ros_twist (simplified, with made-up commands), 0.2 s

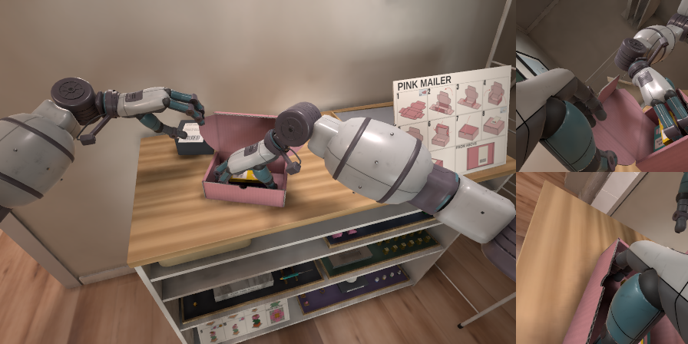R 716 71 18, 10 1 -99, 9 100 2, 119, tips 22 -18 150, 30 134 151, 6 135 152. L 794 228 169, 33 -62 -72, -4 75 -66, 50, tips 21 -23 153, 30 -94 154, 6 -93 154. Base. Head 4 41. Camera 226 5 512, 75 5 -65, 7 -100 0

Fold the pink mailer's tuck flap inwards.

right_twist: {linear: {x: 0.000, y: 0.000, z: 0.000}, angular: {x: 0.00, y: 0.00, z: 0.00}}
right_gripper: {position: 0.117}
right_thumb: {thumb_x: 0.000, thumb_y: 0.000, thumb_z: 0.000}
right_index: {index_x: 0.000, index_y: 0.000, index_z: 0.000}
right_middle: {middle_x: 0.000, middle_y: 0.000, middle_z: 0.000}
left_twist: {linear: {x: 0.021, y: 0.017, z: -0.010}, angular: {x: -0.23, y: 0.48, z: 0.46}}
left_gripper: {position: 0.051}
left_thumb: {thumb_x: 0.000, thumb_y: 0.000, thumb_z: 0.000}
left_index: {index_x: 0.000, index_y: 0.000, index_z: 0.000}
left_middle: {middle_x: 0.000, middle_y: 0.000, middle_z: 0.000}
cmd_vel: {linear: {x: 0.000, y: 0.000}, angular: {z: 0.00}}
head: {pan: 0.00, tilt: 0.00}
